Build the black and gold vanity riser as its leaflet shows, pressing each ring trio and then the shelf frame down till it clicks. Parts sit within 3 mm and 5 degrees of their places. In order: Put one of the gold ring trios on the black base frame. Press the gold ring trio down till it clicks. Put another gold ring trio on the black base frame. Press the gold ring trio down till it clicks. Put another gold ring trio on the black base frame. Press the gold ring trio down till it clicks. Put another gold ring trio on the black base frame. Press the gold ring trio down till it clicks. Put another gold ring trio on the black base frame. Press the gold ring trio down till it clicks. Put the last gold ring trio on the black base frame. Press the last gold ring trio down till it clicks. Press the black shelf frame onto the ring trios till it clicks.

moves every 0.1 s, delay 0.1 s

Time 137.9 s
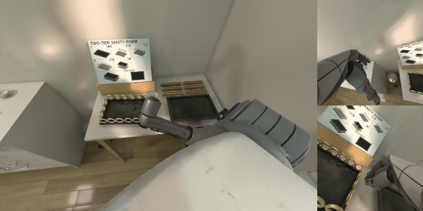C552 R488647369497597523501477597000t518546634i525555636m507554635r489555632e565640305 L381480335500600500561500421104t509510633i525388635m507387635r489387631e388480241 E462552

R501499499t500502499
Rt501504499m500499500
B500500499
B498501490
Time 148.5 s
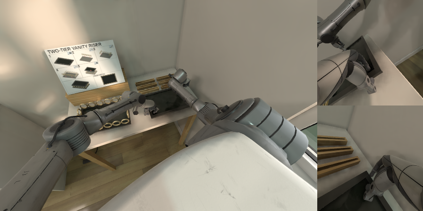C552 R551676435499600500566500575015t516527621i518571624m507547580r490544571e566626332 L487675368501600501406501465013t516469622i518427623m507453580r489456572e428591288 E462552

Ri501495500m500500501 Lt501495500
Ri501495500 Lt500499500
Ri500500499
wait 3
Rt501504501 Lt501489496i501509497m500500499r500500498
Rt500500501 Lt502478492i503519492m500500497r500500497
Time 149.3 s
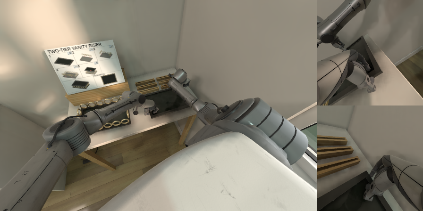C552 R551676435499600500566500575014t516528621i518569623m507547580r490544571e566626332 L487675368501600501406501465011t517467623i518428623m507453580r489456572e428591288 E462552

Rt501510498i502490496m500500498r500500499 Lt503471487i505525487m500500496r500500497
Rt502520495i504480490m500500496r500500497 Lt502475489i504520490m500500497r500500497
Rt502527491i505474485 Lt502474489i504522490m500500497r500500497
Rt502525491m500500497r500500497 Lt502474489m500500497r500500497
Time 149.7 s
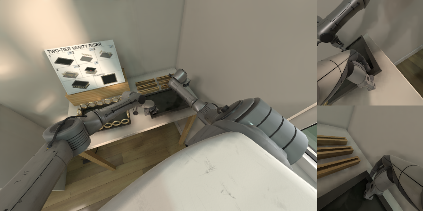C552 R552676435499600500566500575010t517531620i520567623m507547578r490544570e567626332 L487676367500600500406500465003t518462621i519433620m507453576r489456568e428591288 E462552

Rt502525491m500500497r500500497 Lt503474488m500500497r500500497
Rt502525491m500500497r500500497 Lt503474488i504522489m500500497r500499497
Rt502525492m500500497r500500497 Lt503474488m500500497r500499497
Rt502525492m500500497r500501497 Lt503474488m500500497r500499497
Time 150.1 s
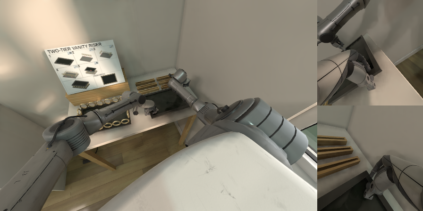C552 R552676435500600500567500575009t517531621i518566623m507547575r490544566e566626332 L487676367500600500406500465002t518462622i519433621m507453573r489456564e428591288 E462552

Rt502525491m500500497r500501497 Lt503474488m500499497
Rt502525491m500500497r500501497 Lt503474488r500499498
R500501499t502525491m500501497 L500501499t503474488m500499498r499498499
R500497499t502525491r499501499 L500496499t503474488m500499499
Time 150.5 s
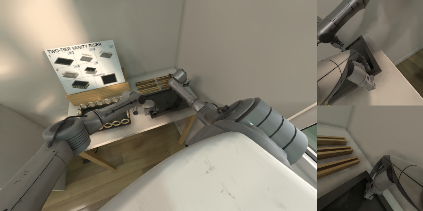C552 R552676435499600500567500575009t517531621i518566623m507547570r490545562e566625332 L487676367500600500406500465003t518462622i519434621m507452568r489455561e428591288 E462552

R500490498t502525491m500501498r499502499 L500490499t503474488
R500483498t502525491m500501499 L500483499t503474487
R500476497t502524491 L499476497t503474487
R500468497t502524491 L499468496t503474487e487481505
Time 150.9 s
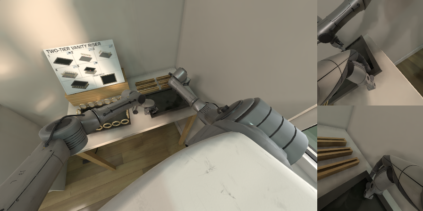C552 R551673433499600500567501575009t517532621i518567623m507548568r489547560e567625330 L486673366500600500406500465003t518462622i519434622m507451567r488453560e425589287 E462552

R498461497t502524490 L497461496t503474487e485476507
R490458495t502524490 L490458495t503474487i505522488e479476503
R480462493500500499500t502524490 L479462493t503474487e473480498
R465474488t501524490 L463474490500501499500t503474487e467487491
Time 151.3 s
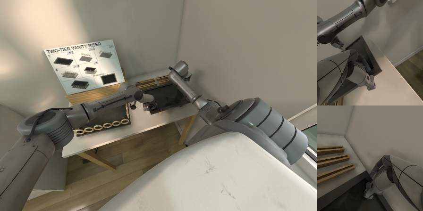C552 R550659433499600500567500575010t517532621i518566623m507549568r489547560e568623332 L485659366499600500406500465003t518462622i519434622m507451567r488453560e416580289 E462552

R454487484500500499500t501524490 L451487486t503474487e465494486
R448495482t502527490i506473484 L445495484t503474487e465499482
R448498482500500500500t502527489 L445497484500501500500t503474487e469501482
R449498482500501500500t502527489 L446498485t503474487e471501480
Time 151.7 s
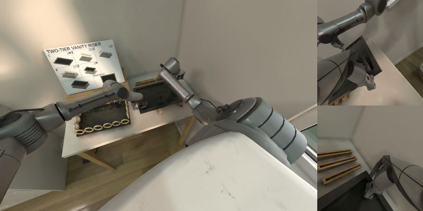C552 R533653427500600500568500574010t517532621i518566623m507549568r489547560e559625334 L467653361500600501406500466003t518462622i518434622m507451567r488453560e400576282 E462552

R450498482t502527489 L447498485499501500500t503474487e474500480
R449498482t502527489 L446498485499501500500t503474487e476500480
R449499482t502527489 L446498484500502500500t503474487e477500480
R449498482500500499500t502527489 L446498484t503474487e479500480
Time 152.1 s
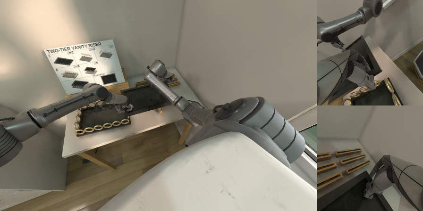C552 R512653421500600500569500572009t517532622i518566624m507549568r489547560e546627333 L445653356500600500405500468003t518462622i519434622m507451567r488453560e388576273 E462552

R449497482t502527489 L446498485500501500500t503474487e482500481
R449498482t502526489i506472483 L446498484t503474487e484500483
R450499481501500500500t502526489 L446498484500501500500t503474487e485500483
R450498482t502526488 L446497485t503474487e488501487
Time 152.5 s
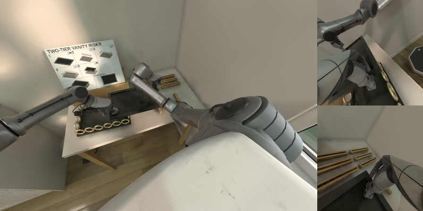C552 R494653415500600500570500572009t517533622i518567624m507549568r489547560e531626333 L426653350500600501405500469003t518462622i519434622m507451567r488453560e379575263 E462552

R449497482t502527488 L446497485500502500500t503474487e491500488
R450497482t502527488 L446498485t503474487e493500491
R449498481500500500500t502527488 L446498485t503474487e494499493
R450498482t502527488 L447498484500501500500t503474487
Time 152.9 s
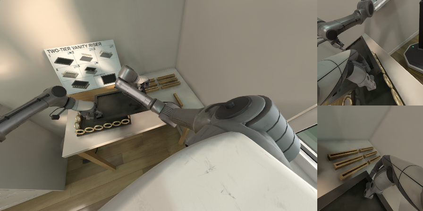C552 R470653407500600500571500571009t517532622i518566624m507549568r489547560e516624331 L401653344500600501404500471003t518462622i518434622m507451567r488453560e373575256 E462552

R450498482t502526488 L447497485t503474487
R453498482500499500500t501526488 L450498485499501501500t503474487
R457499484501500500500t501526488i506472482 L454498486499501501500t503474487
R467503488t501527488 L465502490t503474487
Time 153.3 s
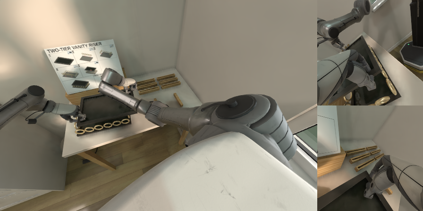C552 R449653400500600500572500570009t517532622i518566624m507549568r489547560e500617328 L379653338500600500404500472003t518462622i518434622m507451567r488453560e372575253 E462552

R479508491t501527488 L477508493500501500500t503474486
R491512495t501527488 L490511496t503474486
R498512498t501526488 L498511497t503474487
R502507499t501526488 L502506499t503474487
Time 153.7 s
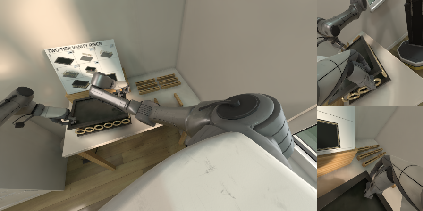C552 R438656396500600500573499569009t517532622i518567624m507549568r489547560e491613325 L368656335501600500404501473003t518462622i518434622m507451567r488453560e375577256 E462552

R503502499t501526488 L502500499t503474486
R502499499t501526488 Lt503474486
Rt501526488 Lt503474487
Rt501526488 Lt503474487
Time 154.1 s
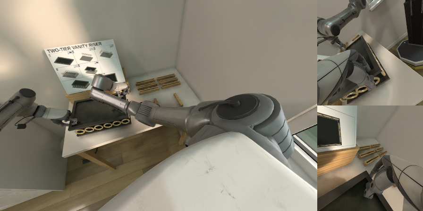C552 R438659396500600500573500569009t517532622i518566624m507549568r489547560e491613325 L367659335500600500404500473003t518462622i518434622m507451567r488453560e376578257 E462552

Rt501526488 Lt503474487
R503498499t501527488 L503497499t503474486e506497509
R504498500t501527488 L504497499t503474486
R504498500t501526488 L504496499t503474487
Rt501526488 Lt502474487
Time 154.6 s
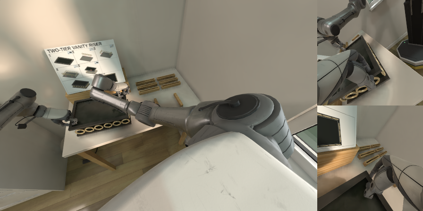C552 R438659397500600500573500569009t517532622i518567624m507549568r489547560e491613325 L368659336500600500404500473003t518462622i518434622m507451567r488453560e376577258 E462552

Rt501526488 Lt502474486
Rt501527488 Lt502474486
R502499498t501527488 Lt502474486
R501500498t501527488 L501499498t502474487
R501501498t501526488 L501500497t502474487
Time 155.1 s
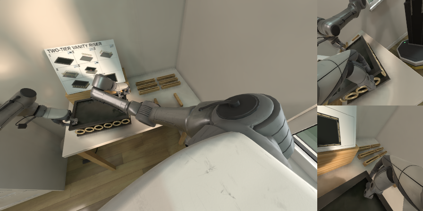C552 R438659397500600500573500569009t517532622i518567624m507549568r489547560e491613325 L368659336500600500404500473003t518462622i518434622m507451567r488453560e376577258 E462552

R501502499t501526488 L502501497t502474486
R502503499t501527488 L502502498t502474486
R502503499t501527488 L502502499t502474487
R502503499t501527488 L502502498t502474487i505522487
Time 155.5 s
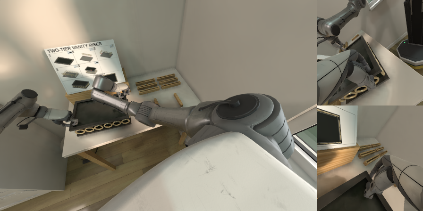C552 R438661397500600500573500569009t517532622i518566624m507549568r489547560e491613325 L368661335500600500404500473003t518462622i518434622m507451567r488453560e377578259 E462552

R502503499t500527488 L502501498t502474486
R502502498t500527488 L502501498t502474486
R502502498t500527488 L502501498t502474487
R502502499t500527488 L503501498t502474487
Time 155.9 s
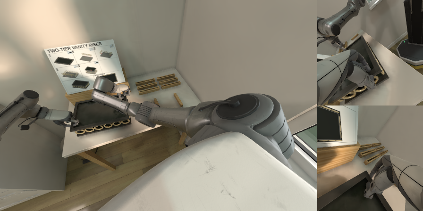C552 R438663396500600500573500569009t517532622i518567624m507549568r489547560e491613324 L367663336500600500404500473003t518462622i519434622m507451567r488453560e378579260 E462552

R501502499t500526488 L503501498t502474487
R501503499t500526488 L502501498t502474487
R501504499t500526488 L502502498t502474487
R502506499t500526489 L502503498t502474487
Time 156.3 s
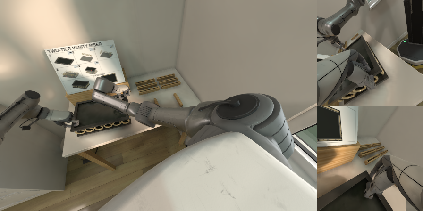C552 R438663397500600501573500569009t517532622i518567624m507549568r489547560e490613325 L367663336500600500404501473003t518462622i519434622m507451567r488453560e379580262 E462552

R501507499t500527489 L502504498t502474487
R501507499t500527489 L502505498t502474487
Rt500527489 Lt502474487
Rt500527489 Lt502474487
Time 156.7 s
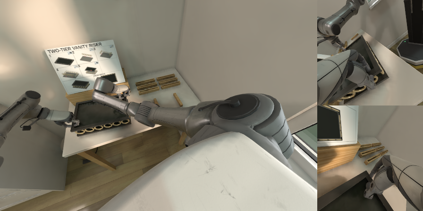C552 R437664398500600501573499569009t517532621i518566624m507549568r489547560e489613325 L367664337500600500404501473003t518462622i519433621m507451567r488453560e380580263 E462552

Rt500527489 Lt502474487
Rt500527489 Lt502474487i504522488
Rt500527490 L502503498t502474487
R502502498t500527490 L502499498t502474487i504522488
R502499498499500500500t500518494i504481490 L503497498t501483493i501515493
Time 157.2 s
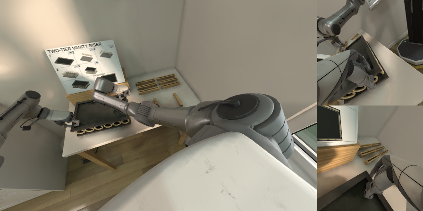C552 R437664398500600501573499569010t517532621i518566624m507549568r489547560e489613326 L367664337500600500404500473003t518462622i520433621m507451567r488453560e380580264 E462552

Rt500504499i501495498 Lt500496499i500504499
R501499498t500499500i499500500 L502497497t500501500i499500500
Ri499500500 L502497497i500499500
Rt500498500i499500500 Lt500501500
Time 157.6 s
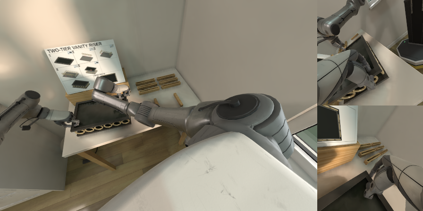C552 R438663397500600500574500568010t517532622i519568624m507549568r489547560e490613325 L367663336500600500404500473005t517463622i519432622m507451567r488453560e379580261 E462552

Rt500498500i500501500 Li500499500
R501499499500499500500t499495499i499503499 Lt499503500i500497500
Rt499493500i499507499m500499505r500498504 Lt498509499i499493500m500501505r500502504
Ri499507499m500498508r500499505 Lt499509500i499493501m500502508r501503507
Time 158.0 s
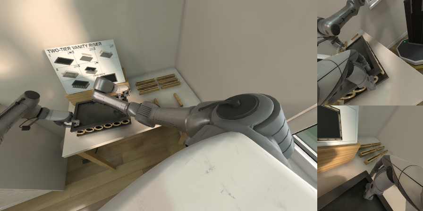C552 R438663397500600500573500569014t516529621i518570624m507549568r489547560e490613325 L367663336500600500404500473007t517465622i519430622m507451567r488453560e379580261 E462552

R502499499t500499501i500503500m500498508r500499506 Li499496501m500502508r501503507
R502497499m500500506r500499506 L503496498i499499501m500500506r500501506
R502489499i500499500m500500504e499495506 L503488498m500500505r500500504
R502478497t500501500m500500503r501498504 L503477496
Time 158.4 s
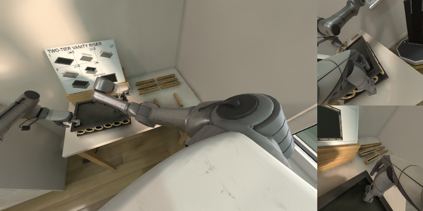C552 R438663397500600500572500569020t516525622i517575624m507547577r489545567e490613325 L367663336500600500404500473018t516473622i518424623m507453577r489457568e378580260 E462552

R504465491501498503500t500502500m500500502 L504465491i500501500m500500502e480481481
R506458484502496505500 L506458483r500500501e474475473
R509458476504494508500t500501500 L508456475e474477465
R510464473504493509500 L509462472e479482466
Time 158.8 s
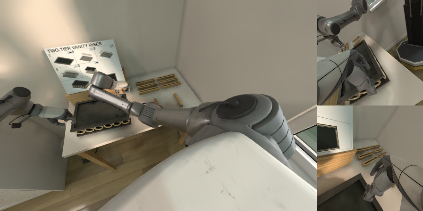C552 R439653394497600501571501570018t516526622i517575623m507547580r490543571e495617324 L368653333500600500404500473018t516473622i517425623m507453580r489456571e369572250 E462552

R509474477503494507500 L507472478e487487477
R506484486502496504500 L505483486e493491489
R503493495 L503492495e499498498
Le501500504
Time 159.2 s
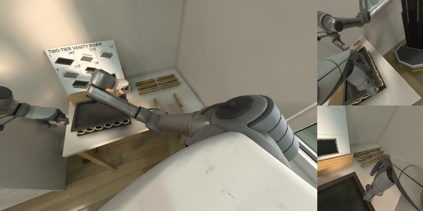C552 R441639385485599507564505577018t516527622i517575623m507547580r490543571e501624321 L370639324500600501404500473018t516473622i517425623m507453580r489456571e361565239 E462552

hold
hold
hold
hold
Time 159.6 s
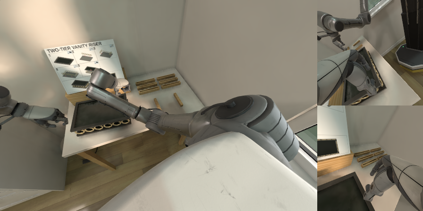C552 R442638384485599506564505577018t516527622i517575623m507547580r490543571e502624320 L371638323500600500404500473018t516473622i517425623m507453580r489456571e361564237 E462552

L502499499
hold
hold
hold
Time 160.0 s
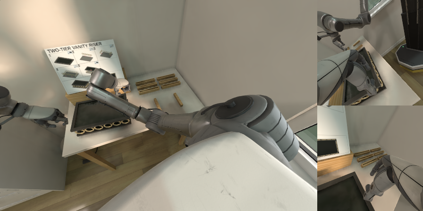C552 R441638385485599506564505577018t516527622i517575623m507547580r490543571e502624321 L371638323500600500404500473018t516473622i517425623m507453580r489456571e361564238 E462552

hold
hold
hold
hold
